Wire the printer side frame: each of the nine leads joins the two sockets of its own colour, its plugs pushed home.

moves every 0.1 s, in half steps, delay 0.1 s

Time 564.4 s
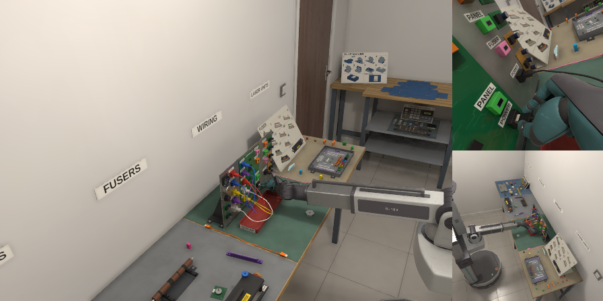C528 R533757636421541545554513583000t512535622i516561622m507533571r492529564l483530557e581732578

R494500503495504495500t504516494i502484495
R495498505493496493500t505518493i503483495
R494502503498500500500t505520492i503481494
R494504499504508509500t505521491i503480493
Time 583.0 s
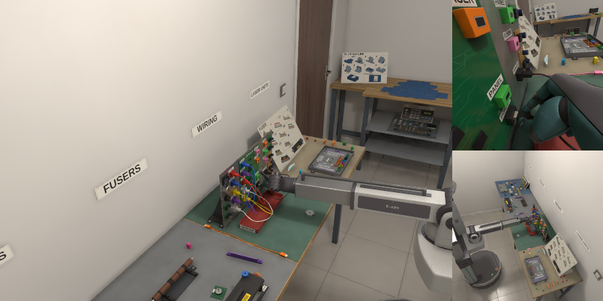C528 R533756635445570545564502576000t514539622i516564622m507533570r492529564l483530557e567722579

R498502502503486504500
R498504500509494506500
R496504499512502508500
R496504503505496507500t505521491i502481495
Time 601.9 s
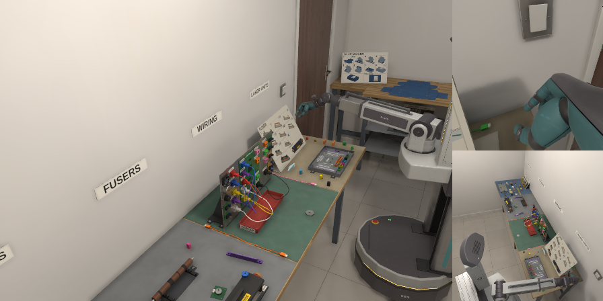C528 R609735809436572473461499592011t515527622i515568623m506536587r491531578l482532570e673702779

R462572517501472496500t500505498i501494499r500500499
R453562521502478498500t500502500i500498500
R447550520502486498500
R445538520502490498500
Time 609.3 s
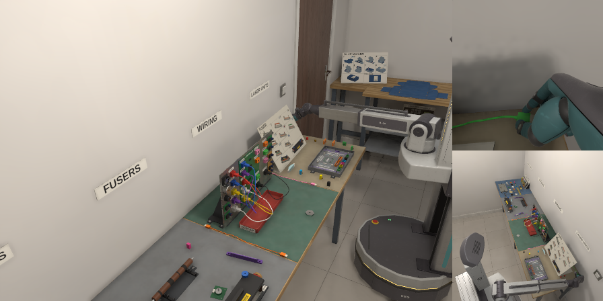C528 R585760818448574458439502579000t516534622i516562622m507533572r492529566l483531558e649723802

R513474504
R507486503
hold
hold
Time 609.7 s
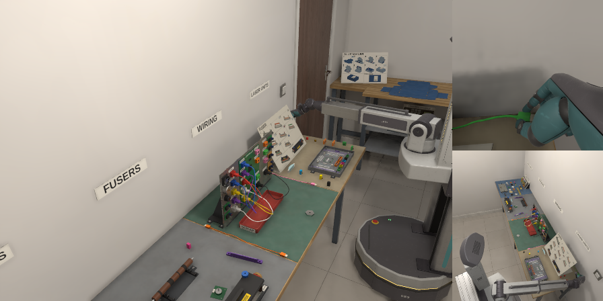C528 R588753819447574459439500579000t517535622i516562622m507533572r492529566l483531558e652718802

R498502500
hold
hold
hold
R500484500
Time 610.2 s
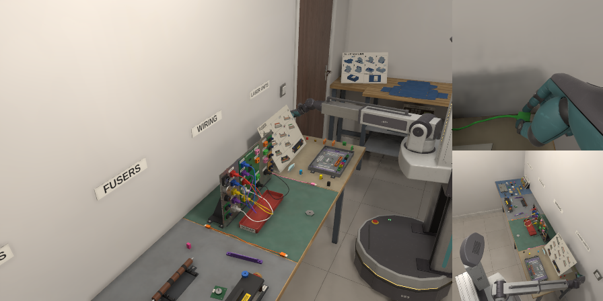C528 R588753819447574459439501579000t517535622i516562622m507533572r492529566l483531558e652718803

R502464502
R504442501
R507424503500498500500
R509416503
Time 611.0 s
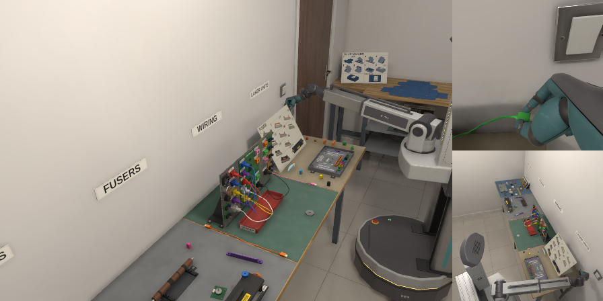C528 R591725820448574458437500578000t517534622i516561622m507533572r492529566l483531558e654695804

R505418503500496500500t501510497i501491498m500500499
R505420503500496500500t501509497i501493498m500500498r500500497l500500499
R505420505t501508497m500500499l500500501
R505422505500496500500r500500498
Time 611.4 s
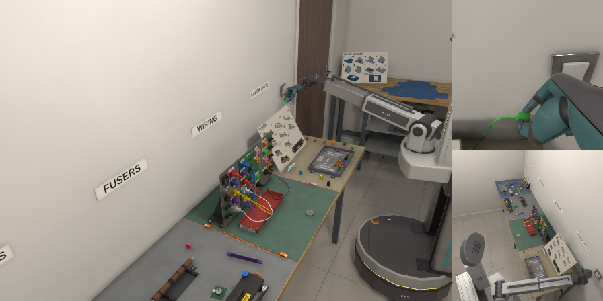C528 R592707820449575457435500576000t518534622i516561622m507533571r492529565l483531557e655679805

R505424503m500500501
R503428504498496500500
R503432506i501494498
R503442506500498500500
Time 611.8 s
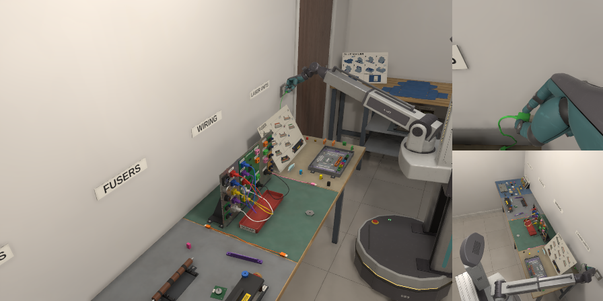C528 R593689822451574455433500574000t518534622i516561622m507533572r492529565l483531558e655662808

R503450504500498500500
R500460502
R500466502500498502500
R502472502
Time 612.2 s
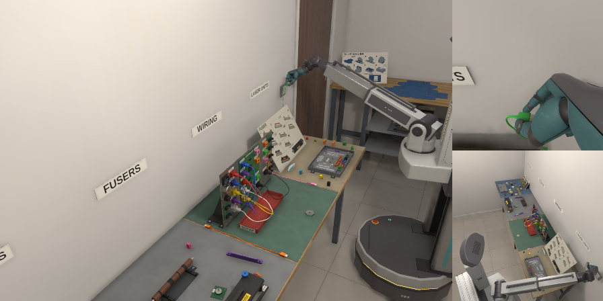C528 R594679822451574455432500573000t518535622i516561622m507533572r492529565l483531558e656653809

R502472502500498500500
R503468504
R505464505500496500500
R512456508500494500500t500507498i501493499
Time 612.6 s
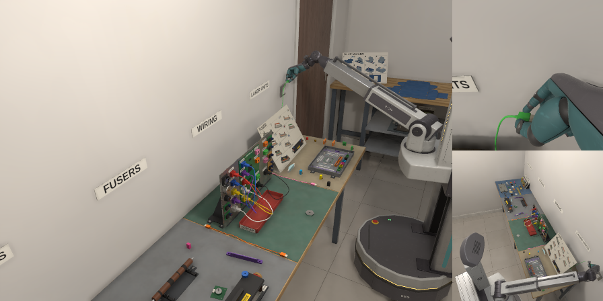C528 R595673823451574454431500573000t518535622i516561622m507533572r492529565l483531558e656649810

R518450511498494500500
R529448505498494500500
R540452497500492500500
R556462482500490500500
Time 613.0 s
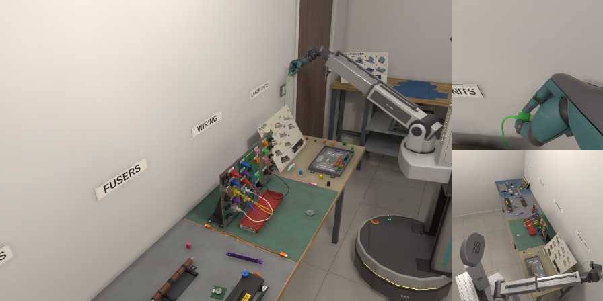C528 R600663824454574452428500569000t518534622i516561622m507533572r492529565l483531558e660640814

R568476470500490500500
R574486462500490500500t499509497i501493498
R576490458500488500500t499511496i501491498m500500499l501500501
R577494456500488498500t500512495i502489497l501500500
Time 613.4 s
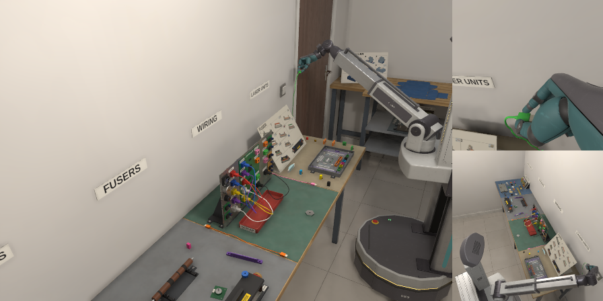C528 R618657816458574448422499563000t517534622i516561622m507533572r492529565l483531558e676635809

R574494450498488498500t501513495i502487497m500500498r500500498
R566496439498488500500t501514495i502485496
R556498429500488500500t502516494i503483495l501500500
R542500417500490498500
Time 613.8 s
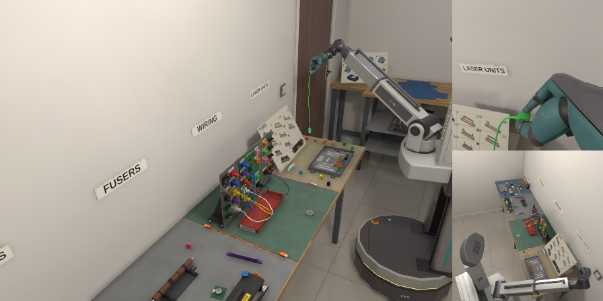C528 R633656802462574445417499556000t517534622i516560622m507533570r492529564l483531557e689635799

R528502410498490498500i502485495
R519504405498490500500
R514506406500492500500
R511506413500492498500
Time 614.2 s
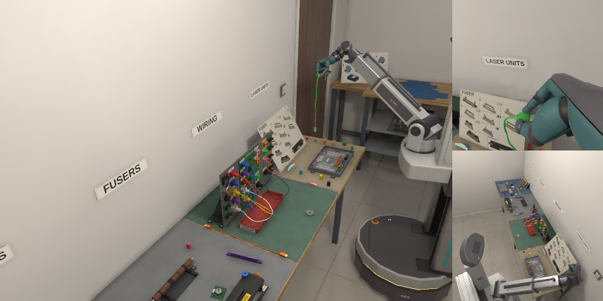C528 R638657782465574443414499551000t517534622i516560622m507533570r492529564l483531557e694637783

R508504421500492498500
R506504432498494500500
R506504442498494500500
R506502454t501515495i502488497
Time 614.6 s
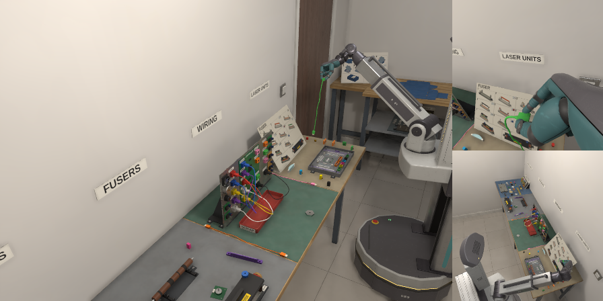C528 R640658767468574441412500547000t517534622i516560622m507533570r492529564l483531557e695638770

R502502467t500509497i501493499
R500502480500498500500t500507498i501494499
R500502488m500500501r499500499l501500502
R499500494m500500502
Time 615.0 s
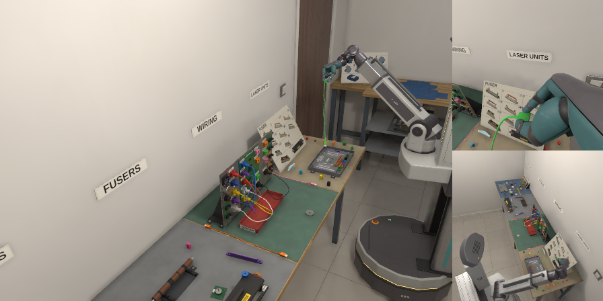C528 R641658761469574441411500546000t517534622i516561622m507533570r492529564l483531557e696639766

Rr499501500
hold
hold
hold
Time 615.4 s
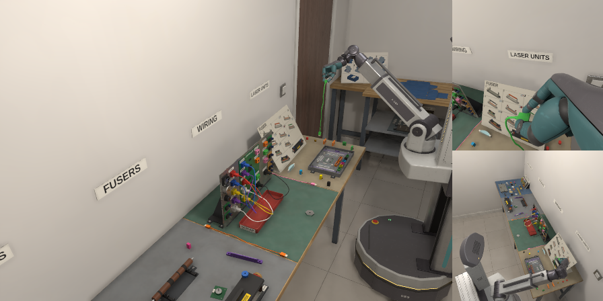C528 R641658761469574441411500546000t517534622i516561622m507533572r492529565l483531558e696639766

hold
R496502503
hold
hold
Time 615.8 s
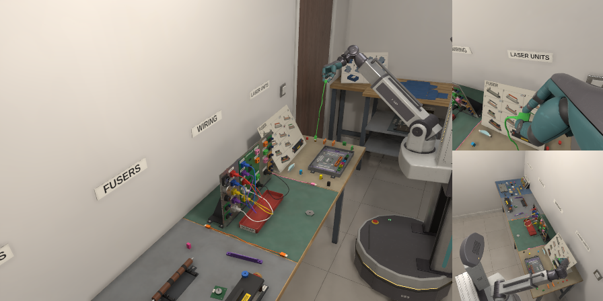C528 R641658761469574441411500546000t517534622i516561622m507533572r492530565l483531558e696639766

hold
hold
hold
hold
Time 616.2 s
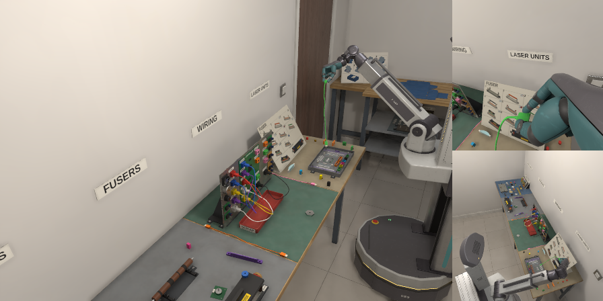C528 R641658761469574441411500546000t517534622i516561622m507533572r492530565l483531558e696639766

hold
hold
hold
hold
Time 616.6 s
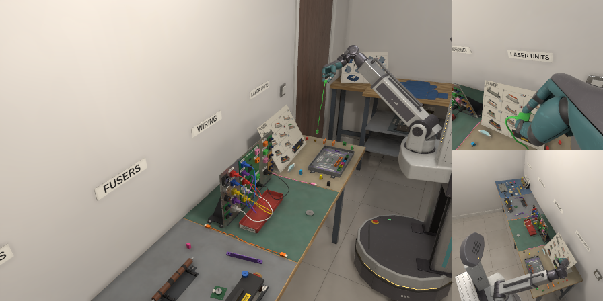C528 R641658761469574441411500546000t517534622i516561622m507533572r492530565l483531558e696639766

hold
hold
hold
hold
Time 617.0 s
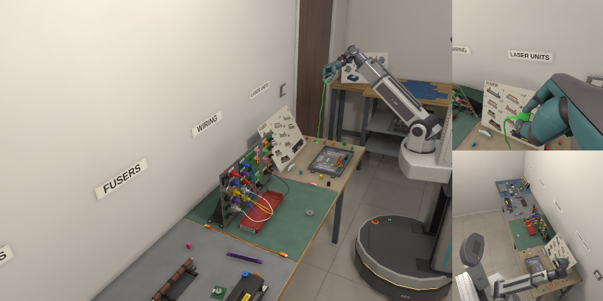C528 R641658761469574441411500546000t517534622i516561622m507533572r492530565l483531558e696639766

hold
hold
hold
hold
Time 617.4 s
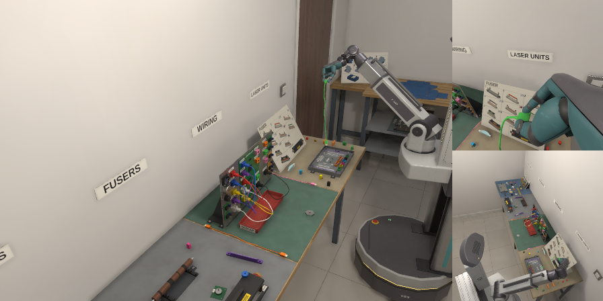C528 R641658761469574441411500546000t517534622i516561622m507533572r492530565l483531558e696639766

hold
hold
hold
hold
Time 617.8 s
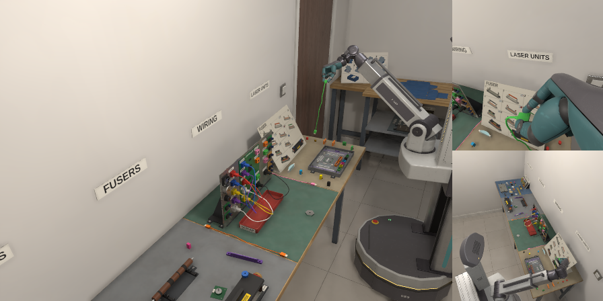C528 R641658761469574441411500546000t517534622i516561622m507533572r492530565l483531558e696639766

hold
hold
hold
hold
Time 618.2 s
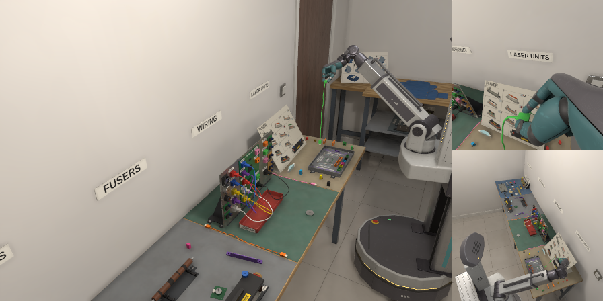C528 R641658761469574441411500546000t517534622i516561622m507533572r492530565l483531558e696639766

hold
hold
hold
hold
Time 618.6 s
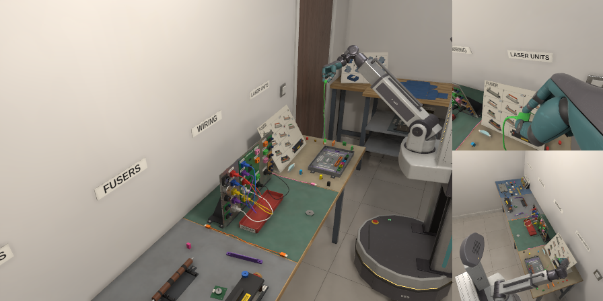C528 R641658761469574441411500546000t517534622i516561622m507533572r492530565l483531558e696639766

hold
hold
hold
hold
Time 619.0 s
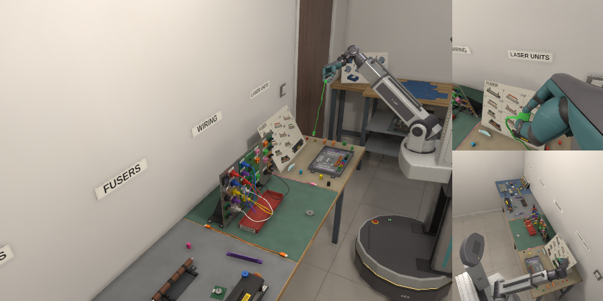C528 R641658761469574441411500546000t517534622i516561622m507533572r492530565l483531558e696639766

hold
hold
hold
hold
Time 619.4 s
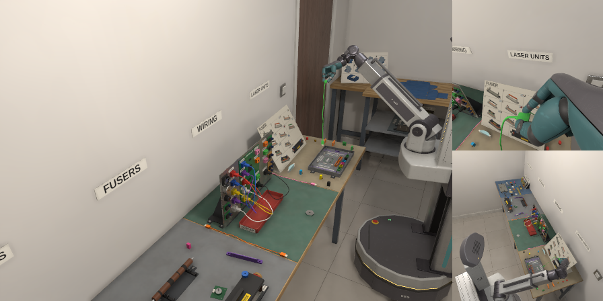C528 R641658761469574441411500546000t517534622i516561622m507533572r492530565l483531558e696639766

hold
hold
hold
hold
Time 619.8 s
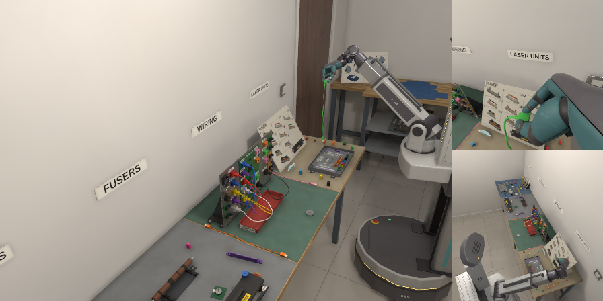C528 R641658761469574441411500546000t517534622i516561622m507533572r492530565l483531558e696639766

hold
hold
hold
hold
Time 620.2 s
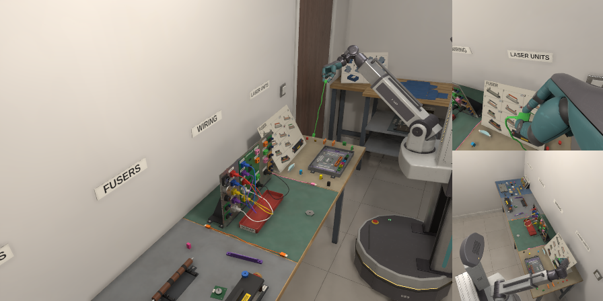C528 R641658761469574441411500546000t517534622i516561622m507533572r492530565l483531558e696639766

hold
hold
hold
hold
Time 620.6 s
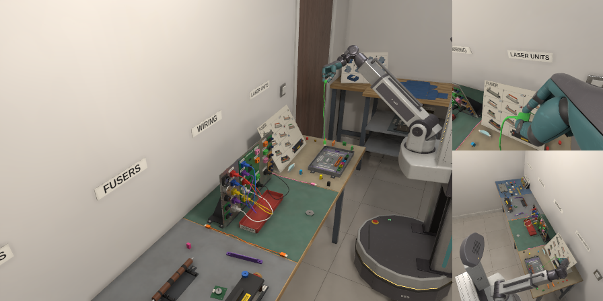C528 R641658761469574441411500546000t517534622i516561622m507533572r492530565l483531558e696639766

hold
hold
hold
hold
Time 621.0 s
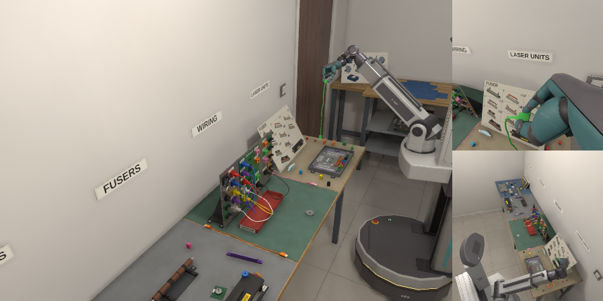C528 R641658761469574441411500546000t517534622i516561622m507533572r492530565l483531558e696639766

hold
hold
hold
B500504500
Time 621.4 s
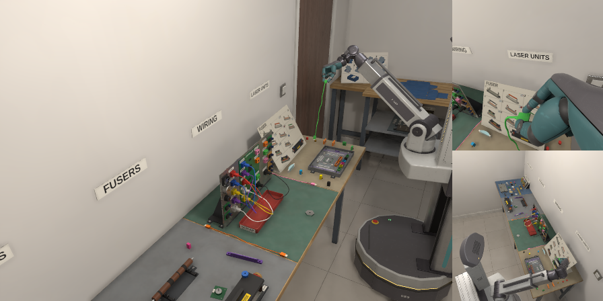C528 R641658761469574441411500546000t517534622i516561622m507533572r492530565l483531558e696639766

B500509500
B500515500
B500520500
B500525500
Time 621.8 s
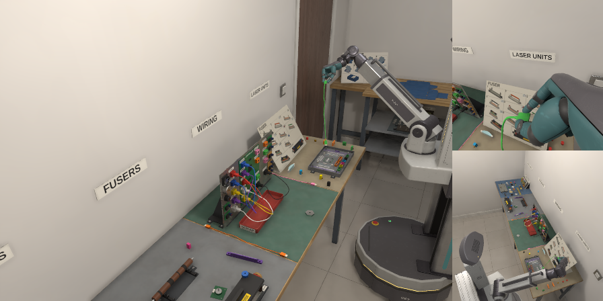C528 R639658757469574441411500546000t517534622i516561622m507533572r492530565l483531558e695639762

B499529499
B499534499
B500539499
B500544500
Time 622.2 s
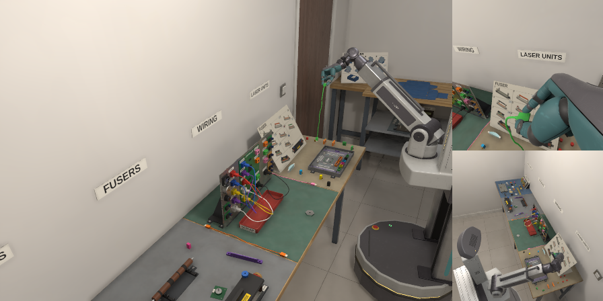C528 R635658744469574441411500546000t517534622i516561622m507533572r492530565l483531558e691639751

B500548500
B499551499
B499554499
B499558499
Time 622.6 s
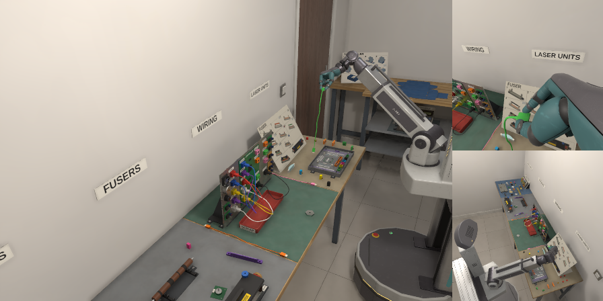C528 R628658724469574441411500547000t517534622i516561622m507533572r492530565l483531558e684639732

B500562499
B500564499
B499566499
B499568499
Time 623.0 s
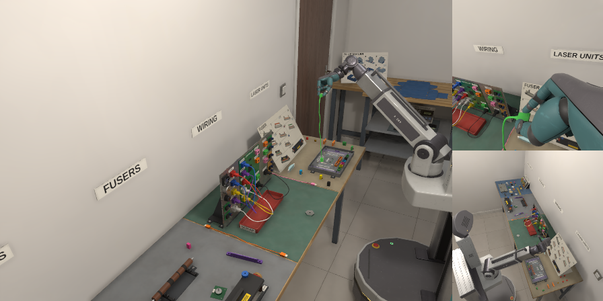C528 R618658696469574441412500547000t517534622i516561622m507533572r492530565l483531558e673639700

B499569499
B499570499
B499571499
B500571499
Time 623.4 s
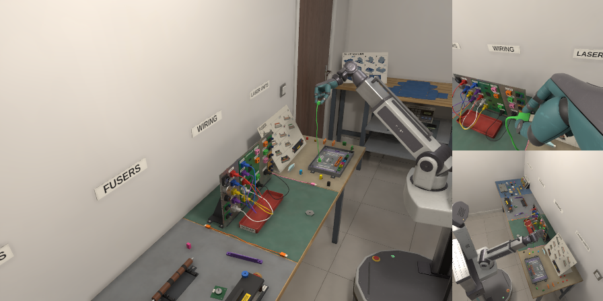C528 R608658667468574441412500547000t517534622i516561622m507533572r492530565l483531558e663639672

R498500500 B500571499
B499571499
B499570499
B499568499
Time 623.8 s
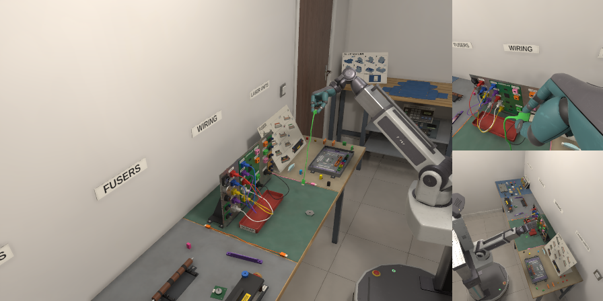C528 R597658638468574441412500547000t517534622i516561622m507533572r492530565l483531558e652639643

B499566499
B500564499
B500562499
B499559499
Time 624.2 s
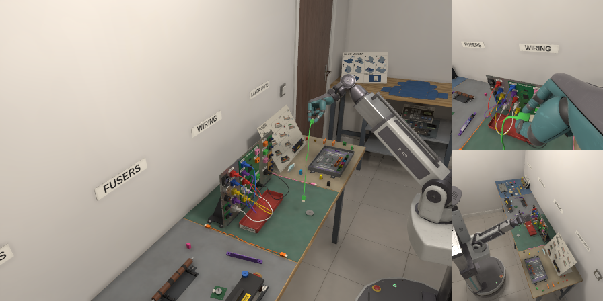C528 R587658613468574441412500548000t517534622i516561622m507533572r492530565l483531558e643639617

B499556499
B499552500
B500548500
B500544499
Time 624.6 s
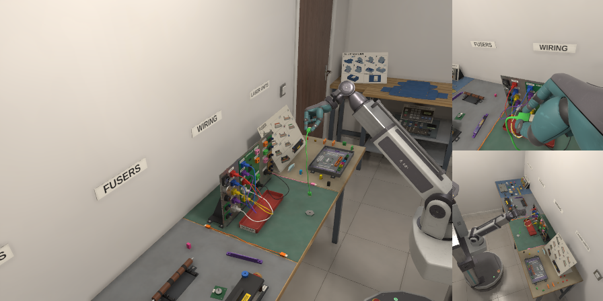C528 R580658591468574441412500548000t517534622i516561622m507533572r492530565l483531558e635639595

B500540499
B499536500
B499531500
B500526499
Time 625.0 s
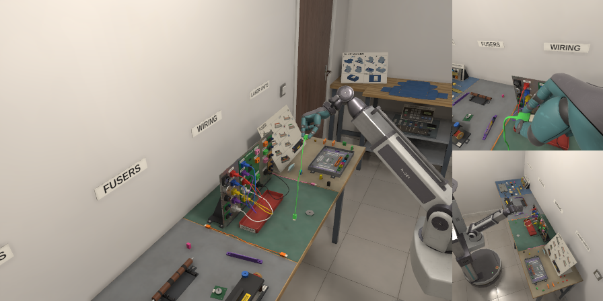C528 R574658578468574441412500548000t517534622i516561622m507533572r492530565l483531558e631639584

B500520499
B500515500
B500510500
B500505500
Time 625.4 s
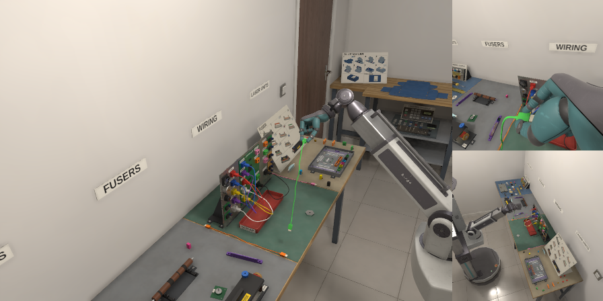C528 R572658570468574441412500548000t517534622i516561622m507533572r492530565l483531558e627639575

hold
hold
hold
hold
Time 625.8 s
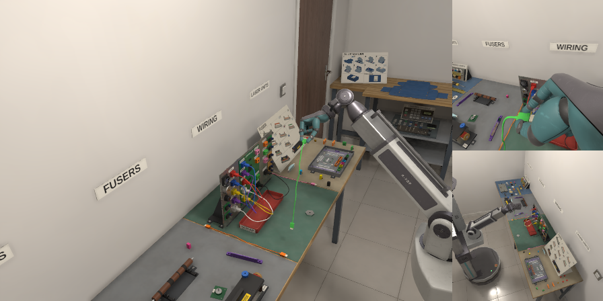C528 R572658570468574441412500548000t517534622i516561622m507533572r492530565l483531558e627639574

hold
hold
hold
hold
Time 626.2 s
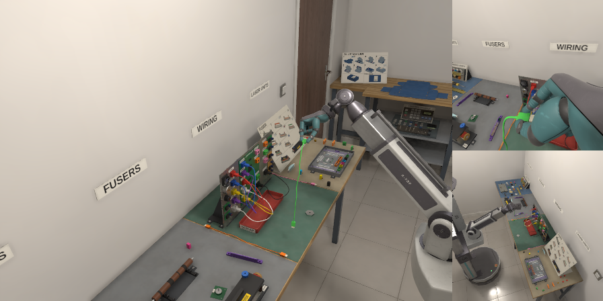C528 R572658570468574441412500548000t517534622i516561622m507533572r492530565l483531558e627639574

hold
hold
hold
hold
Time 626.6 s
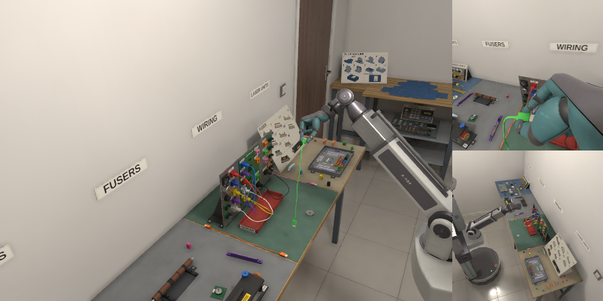C528 R572658570468574441412500548000t517534622i516561622m507533572r492530565l483531558e627639574

hold
hold
hold
hold
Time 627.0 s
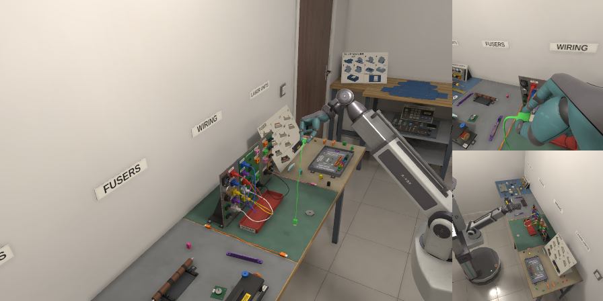C528 R572658570468574441412500548000t517534622i516561622m507533572r492530565l483531558e627639574

R496512501
R494526499
R491534497500498500500
R491534497
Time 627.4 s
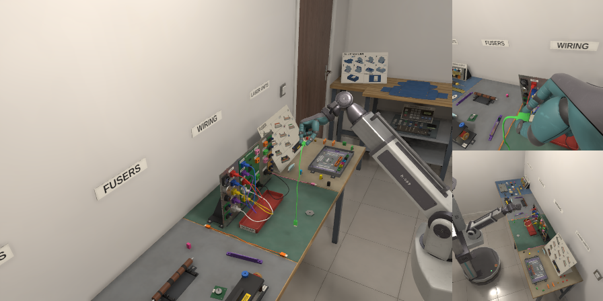C528 R571662570468574441412500548000t517534622i516561622m507533572r492530565l483531558e627641573

R491534497500498498500
R493534497
R494534499500498500500
R494532501
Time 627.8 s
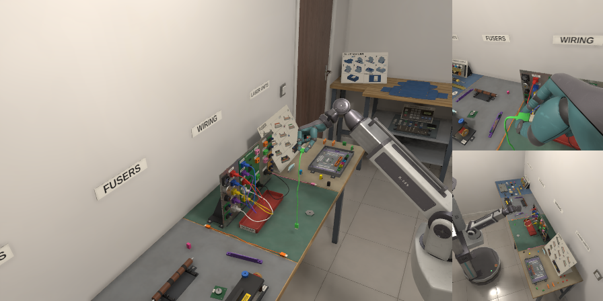C528 R570670569469574441411500546000t517534622i516561622m507533572r492530565l483531558e625649573

R497528505
R500522510
R500520512
R502520514
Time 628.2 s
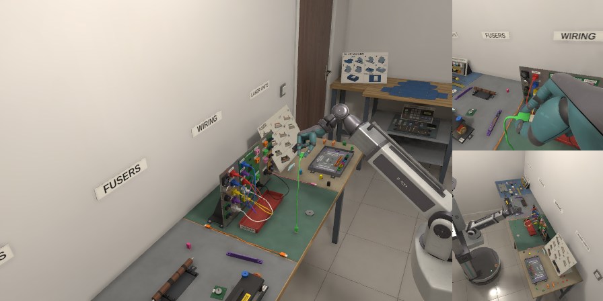C528 R569676570469574440411500546000t517534622i516561622m507533572r492530565l483531558e625654574

R504520520
R505518526
R508514535
R512512543
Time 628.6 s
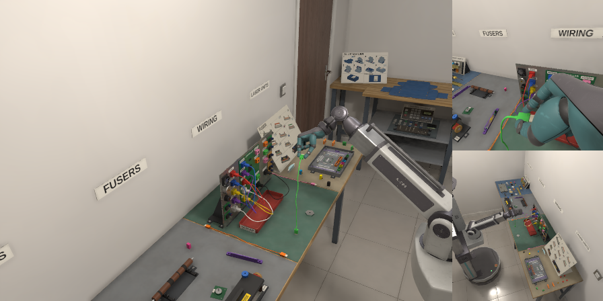C528 R571679574469574440411500546000t517534622i516561622m507533572r492530565l483531558e626656577

R513512548
R514516552
R517522562
R521530569t500509497i501493499
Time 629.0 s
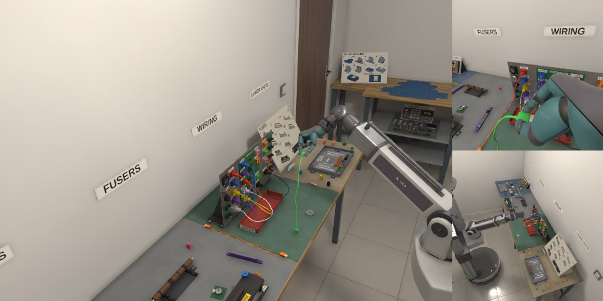C528 R575683587469574440411500546000t517534622i516561622m507533572r492530565l483531558e629659589

R519538574t500511496i501491498m500500499r500500498
R519548574t500512495i501489497l501500500
R517560574502498498500t501514495i502488497
R515570571t501515494i502486496m500500499
